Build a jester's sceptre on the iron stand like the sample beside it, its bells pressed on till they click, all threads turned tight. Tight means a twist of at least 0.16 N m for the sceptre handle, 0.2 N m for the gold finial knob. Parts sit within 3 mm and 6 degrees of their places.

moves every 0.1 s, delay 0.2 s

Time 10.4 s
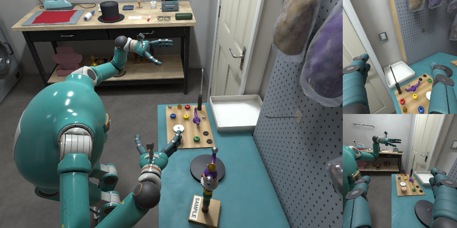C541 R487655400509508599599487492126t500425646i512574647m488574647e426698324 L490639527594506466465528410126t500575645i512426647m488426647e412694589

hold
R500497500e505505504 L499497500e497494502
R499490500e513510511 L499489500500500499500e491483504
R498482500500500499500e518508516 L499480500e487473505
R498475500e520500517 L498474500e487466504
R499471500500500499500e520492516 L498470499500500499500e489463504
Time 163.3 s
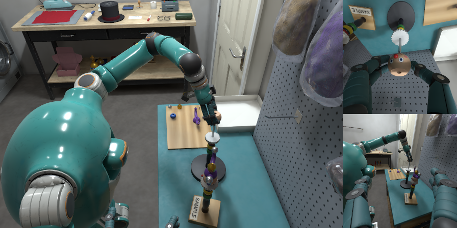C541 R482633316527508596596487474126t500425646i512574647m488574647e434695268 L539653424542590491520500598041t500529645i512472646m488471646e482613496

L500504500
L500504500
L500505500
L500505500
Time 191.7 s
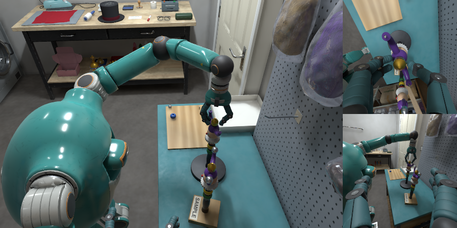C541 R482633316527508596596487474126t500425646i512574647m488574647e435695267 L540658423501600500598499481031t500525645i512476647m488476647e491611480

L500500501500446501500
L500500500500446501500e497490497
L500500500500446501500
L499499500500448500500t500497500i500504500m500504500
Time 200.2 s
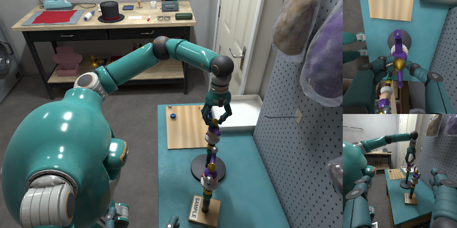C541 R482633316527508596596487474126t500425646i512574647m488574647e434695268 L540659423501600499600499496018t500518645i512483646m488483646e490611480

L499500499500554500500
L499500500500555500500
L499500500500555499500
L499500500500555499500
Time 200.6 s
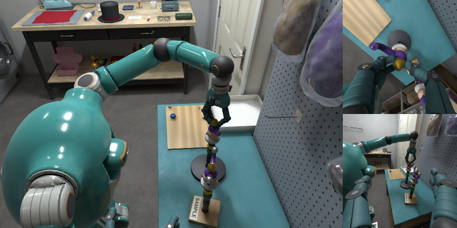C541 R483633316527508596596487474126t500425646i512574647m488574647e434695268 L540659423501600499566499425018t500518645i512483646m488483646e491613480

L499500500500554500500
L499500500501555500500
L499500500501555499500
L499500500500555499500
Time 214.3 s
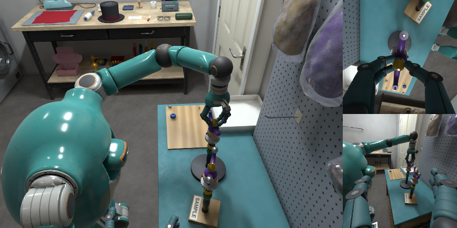C541 R482633316527508596596487474126t500425646i512574647m488574647e434695268 L539659423501600499401501485018t500518645i512483646m488482646e493620480

L500500501500541499500t500498500i500501500m500502500
L500500501500527500500t500501500i500499500m500499500
Lt500502500i500498500m500498500
L500500499500501500500t500503500i500498500m500496500
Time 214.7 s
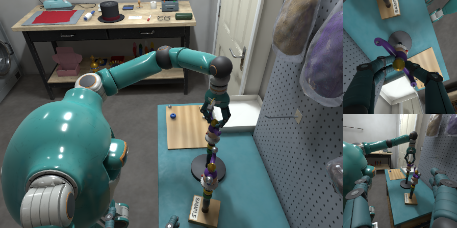C541 R482633316527508596596487474126t500425646i512574647m488574647e435695268 L539659424501600499417502555019t500518645i512482646m488482646e493622481

L500500499500491500500t500504500i500497500m500496500e499495499
L500500499500482500500i500498500
L500499500500469500500t500503500i500498500
L500501500500457501500t500502500m500499500
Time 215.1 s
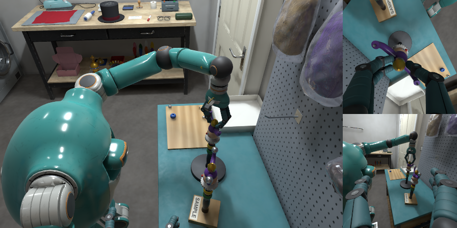C541 R482633316527508596596487474126t500425646i512574647m488574647e434695268 L539660424501600499419501559025t500521645i512479646m488479646e493621480

L500500500500451500500i500498500m500499500
L500500500500449500500t500501500
L500500500500450500500
L500500499500450500500
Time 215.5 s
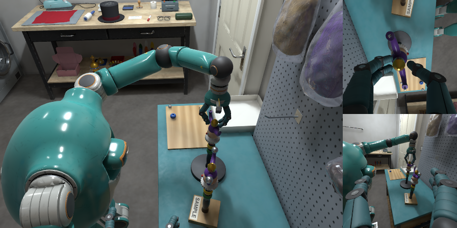C541 R482633316527508596596487474126t500425646i512574647m488574647e434695268 L539660423501600499400501506030t500524645i512477646m488477646e493620480

L500500499499449500500
L500500499499450500500
L501500500500450501500e499493499
L501500500500452501500t500496500i500503500m500504500
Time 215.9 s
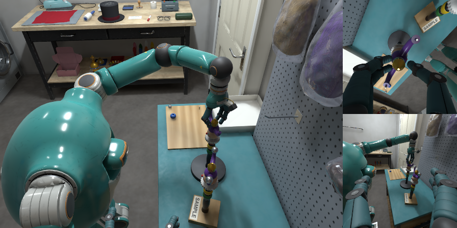C541 R482633316527508596596487474126t500425646i512574647m488574647e434695268 L539660423501600499424501435031t500525645i512476646m488476646e493619480

L500499500500463500500t500495500i500504500
L500499500500476500500t500495500m500504500
L500500500500488500500t500495500i500504500m500505500
Lt500499500i500504500
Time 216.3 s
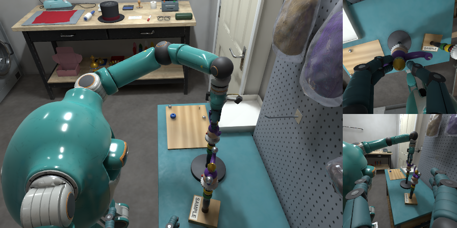C541 R482633316527508596596487474126t500425646i512574647m488574647e435695268 L539659423501600500480500402027t500522645i512478646m488479646e492616480

Lt500501500i500504500
Lt500496499i500501500
Lt500490497i500504499m500504499
Lt500485495i500507497m500507497
Lt500483493i500511496m500511496
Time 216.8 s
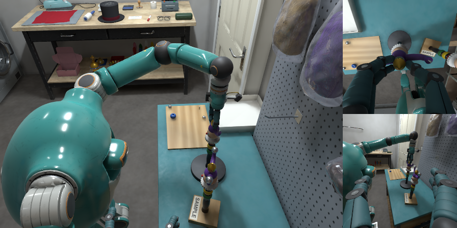C541 R482633316527508596596487474126t500425646i512574647m488574647e435695268 L539659423501600500491500400021t500520646i512481647m488483647e492616480

L501500500500501500500t500476488i500518492m500518492
L501500501500503500500t500475487i500520492m500519492
L500500501500507500500t500473486i500521491m500521491
L501500501500512500500t500471485i500523491m500522491
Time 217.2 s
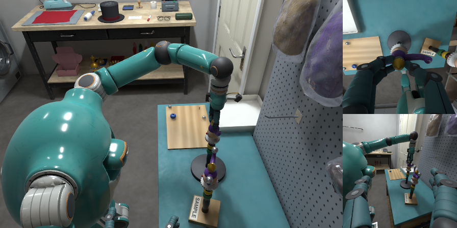C541 R482633316527508596596487474126t500425646i512574647m488574647e435695268 L539660423501600500489500401017t500517645i512482646m488484646e492616480

L501500501500514500500t500471484i500523490
L501500500500515500500
L501500500500515500500t500472485i500522491m500520491
L501500500500515500500
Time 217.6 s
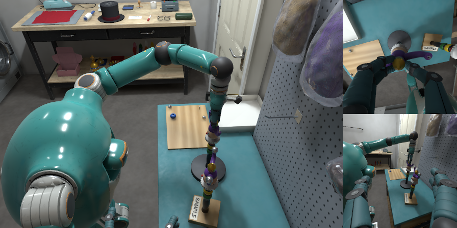C541 R482633316527508596596487474126t500425646i512574647m488574647e435695268 L539660423501600500473500404016t500517645i512482646m488485646e492617480

L501500500500515500500
L501500500500515500500
L500500500500515500500t500473486i500521491
L500500500500515500500
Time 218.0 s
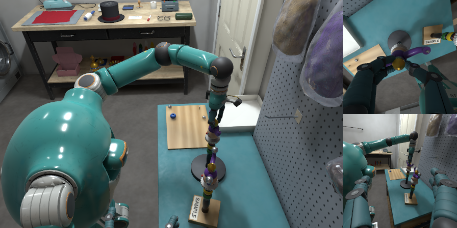C541 R482633316527508596596487474126t500425646i512574647m488574647e435695268 L539660423500600500452500412016t500517645i512482646m488485646e493617480

L501500500499512500500
L501500500499508500500
L501499500500505500500
L501500499500505500500
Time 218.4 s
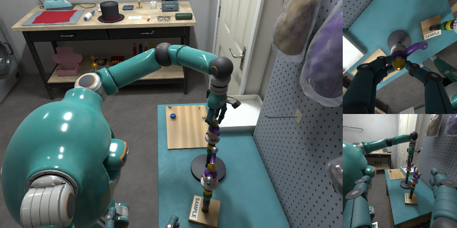C541 R482633316527508596596487474126t500425646i512574647m488574647e435695268 L539660423500600499437500422016t500517645i512482646m488485646e493618480

L501500499500505499500m500519492
L501499499500506499500
L501500499500506500500
L501500499500506500500
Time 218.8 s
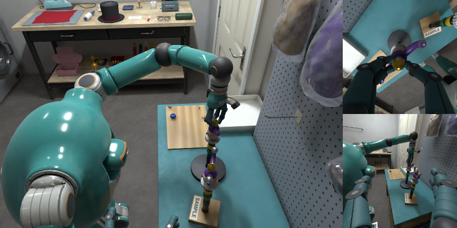C541 R482633316527508596596487474126t500425646i512574647m488574647e435695268 L539660423501600500432500427016t500517645i512482646m488485646e493618480

L501499499500505500500
L500499499500505500500
L500500499500506500500
L501500499500506500500
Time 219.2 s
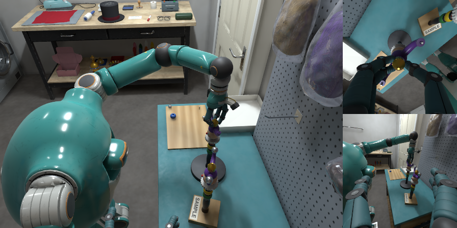C541 R482633316527508596596487474126t500425646i512574647m488574647e435695268 L539660423501600500427500432016t500517645i512482646m488485646e493618480

L501499499500505500500
L501499499500505500500
L500500499500506500500
L500500499500506500500
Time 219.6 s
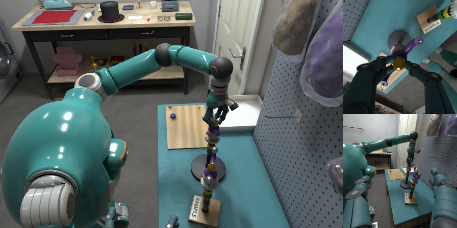C541 R482633316527508596596487474126t500425646i512574647m488574647e435695268 L539660423500600500422501437016t500517645i512482646m488485646e493618480

L501499499500506500500
L501499499500506500500
L500500499500506500500
L500500499500506500500t500474487m500518492
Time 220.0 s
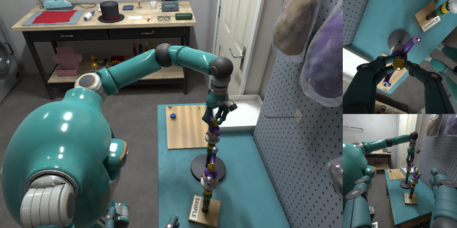C541 R482633316527508596596487474126t500425646i512574647m488574647e435695268 L539660423500600501418501443016t500517645i512482646m488485646e493619480

L500499499500505500500
L501499499500506500500
L501500499500506500500
L500500499500506500500
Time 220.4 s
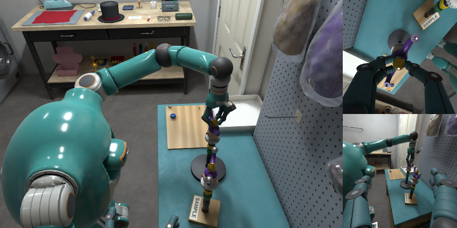C541 R482633316527508596596487474126t500425646i512574647m488574647e435695268 L539660424501600501414501449016t500517645i512482646m488485646e493619480

L500500499500506500500
L500500500500500500500
hold
L501500499500499500500
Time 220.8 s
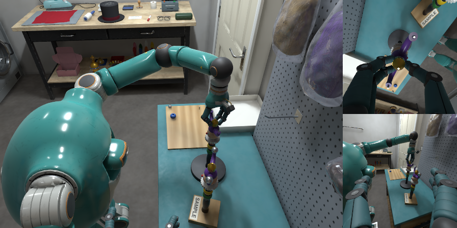C541 R482633316527508596596487474126t500425646i512574647m488574647e435695268 L539660424501600501411501455016t500517645i512482646m488485646e493619480

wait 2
Lt500478490i500519493m500515494
Lt500490497i500508498m500506498
Lt500501500i500499500m500499500
Lt500502500i500498500m500498500
Lt500503500i500497500m500497500
Lt500503500i500496500m500496500
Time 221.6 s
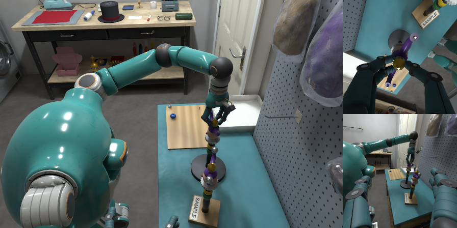C541 R482633316527508596596487474126t500425646i512574647m488574647e435695268 L539660424501600501412501453018t500518645i512481646m488485646e493619480

Lt500508500i500493500m500491500
Li500496500m500490500
Li500497500m500493500
Lm500497500
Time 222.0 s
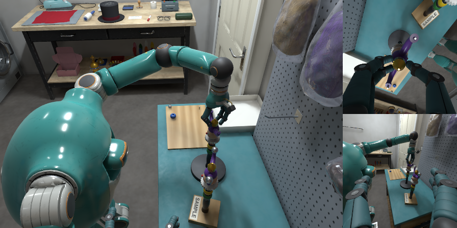C541 R482633316527508596596487474126t500425646i512574647m488574647e434695268 L539660423501600501412501453027t500522645i512477646m488480646e493619480

hold
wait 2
L499499501
L500497500
L500489500e498490498
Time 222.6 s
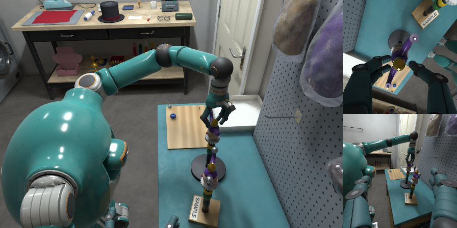C541 R482633316527508596596487474126t500425646i512574647m488574647e435695268 L539660423501600501412501453037t500528645i512474646m488473646e493619480

L500481500e496482497
L499476503500497500500e495481498
L497478507500492500500t500498500i500502500m500502500e493483502
L494484516500483500500t500496500i500504500m500504500e489486511
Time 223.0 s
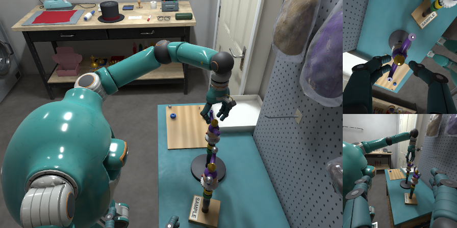C541 R482633316527508596596487474126t500425646i512574647m488574647e435695268 L539654424501600501412501453037t500528645i512474646m488473646e492615479

L491493526500473500500t500498500i500501500m500501500e486492521
L487499533500465500500t500486496i500510498m500510498e482497529
L486501537500460500500t500498500i500501500m500501500e479497531
L485499538500458500500t500486495i500511497m500511497
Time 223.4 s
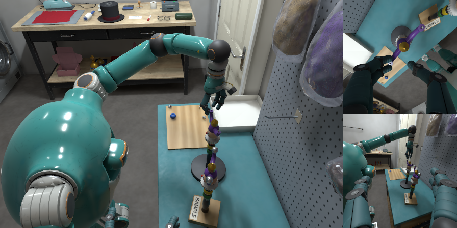C541 R482633316527508596596487474126t500425646i512574647m488574647e434695268 L536648432501600501431501428032t500525645i512476646m488476646e488609484

L485500538500458500500t500505502i500497501m500498501
L484500539500457500500
L484500539500457500500
L485500539500458500500t500504501
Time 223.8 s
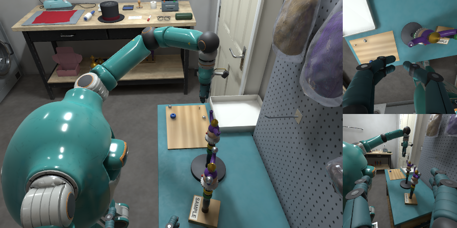C541 R482633316527508596596487474126t500425646i512574647m488574647e435695268 L530648449501600501486501401018t500517644i512482645m488481645e478608497

L485500539500458500500
L485501539500458500500
L485502538500458500500e471498517
L485507539500457500500
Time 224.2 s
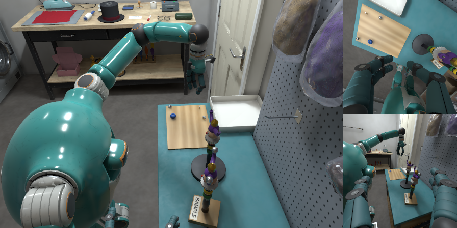C541 R482633316527508596596487474126t500425646i512574647m488574647e435695268 L523649466501600500548500413028t500523645i512478646m488478646e466608508

L485513539500457500500
L485523539500458501500
L485531539500458500500
L485537539500458500500
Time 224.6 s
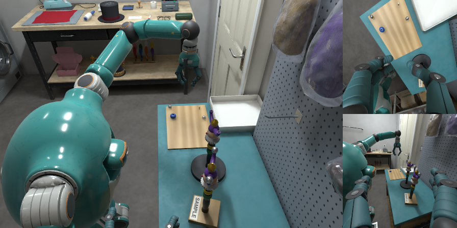C541 R482633316527508596596487474126t500425646i512574647m488574647e435695268 L517653483500600500591500459028t500523645i512478646m488478646e453609516

L485539538500458500500
L484541539501457500500
L484541539500458500500
L485541539500458500500
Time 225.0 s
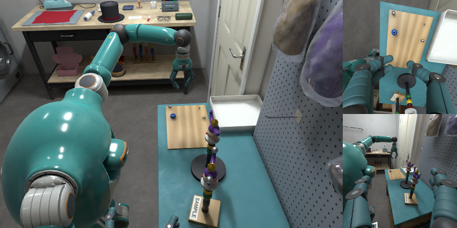C541 R482633316527508596596487474126t500425646i512574647m488574647e435695268 L510669500500600500598500522028t500523645i512478646m488478646e441614523

L485541539500458500500
L485541539500458500500
L485541539501458500500
L486540536501461500500
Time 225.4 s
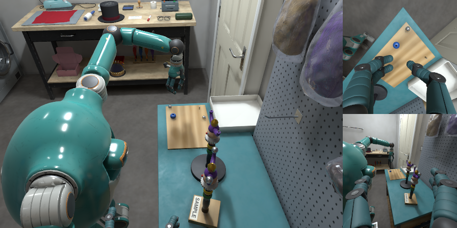C541 R482633316527508596596487474126t500425646i512574647m488574647e435695268 L504687517500600500566500575028t500523645i512478646m488478646e431617525

L487540532500465500500
L490537524500474500500
L494533516501483500500
L497525508501491500500
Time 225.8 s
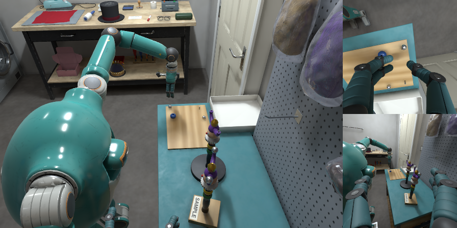C541 R482633316527508596596487474126t500425646i512574647m488574647e435695268 L498705532500600500516501599028t500523645i512478646m488478646e429619526

L499517503500496500500
L500509500
hold
hold
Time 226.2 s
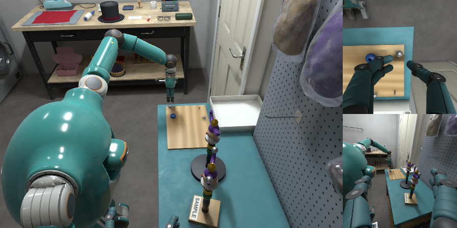C541 R482633316527508596596487474126t500425646i512574647m488574647e435695268 L497715535500600500503500600028t500523645i512478646m488478646e432621526

hold
L500500500
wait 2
L500502500
L499506500
L499514500
L498521500
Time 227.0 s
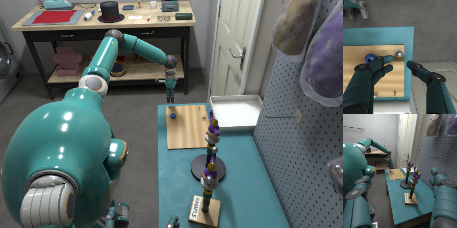C541 R482633316527508596596487474126t500425646i512574647m488574647e435695268 L497715535500600500503500600028t500523645i512478646m488478646e432622526

L499524499
L499523500
L500517500
L500510500
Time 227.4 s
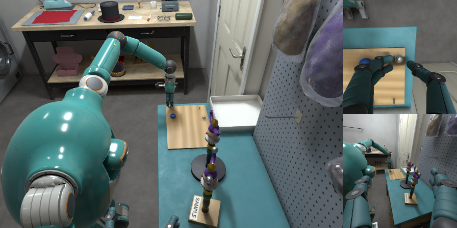C541 R482633316527508596596487474126t500425646i512574647m488574647e435695268 L496724535499600500503500600028t500523645i512478646m488478646e435624527

L500505500
hold
hold
hold
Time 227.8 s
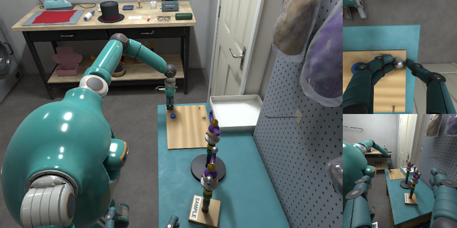C541 R482633316527508596596487474126t500425646i512574647m488574647e435695268 L497729535500600500503500600028t500523645i512478646m488478646e437626527

L500501499
hold
L500502500
hold
Lt500495500i500504500m500504500
hold
Lt500495500
Lt500495500i500504500m500504500
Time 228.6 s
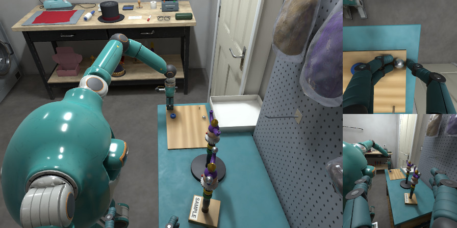C541 R482633316527508596596487474126t500425646i512574647m488574647e435695268 L497729535500600500503501600027t500523645i512478646m488479646e437627527

Lt500495500i500505500m500504500
Lt500495500m500504500
Lt500495500i500505500m500505500
Lt500500499i500506500m500504500
